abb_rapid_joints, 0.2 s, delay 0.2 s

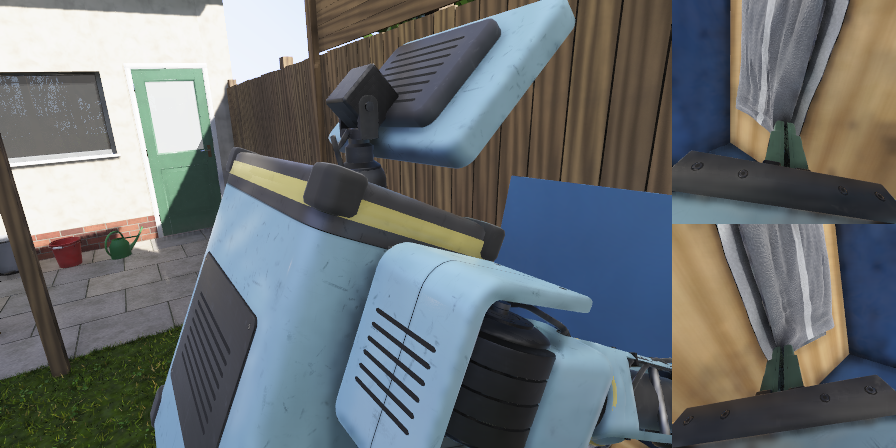R joints 92 15 -120 87 27 -63 22, 518 -82 59, 55 -6 -83, 83 -9 55, 3. L joints 87 33 -109 91 21 -49 -1, 541 169 61, 55 -6 -83, -83 8 -56, 3. Torso joints 422. Base. Camera -170 -446 776, 44 85 -28, 88 -48 -6
T_ROB_R: MoveAbsJ [92.2,15.1,-119.6,86.8,26.8,-62.7,21.9], vmax, fine, tool0;
T_ROB_R: g_MoveTo 3.2;
T_ROB_L: MoveAbsJ [86.6,33.2,-108.9,90.6,20.6,-49.4,-1.1], vmax, fine, tool0;
T_ROB_L: g_MoveTo 2.9;
Set_torso [421.7];
Set_base [0.0,0.0,0.0];

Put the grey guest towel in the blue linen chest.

T_ROB_R: MoveAbsJ [92.4,15.8,-119.5,88.0,27.0,-62.9,22.0], vmax, fine, tool0;
T_ROB_R: g_MoveTo 24.2;
T_ROB_L: MoveAbsJ [86.9,33.2,-108.9,91.2,21.7,-50.0,-1.6], vmax, fine, tool0;
T_ROB_L: g_MoveTo 23.9;
Set_base [0.0,0.1,0.0];
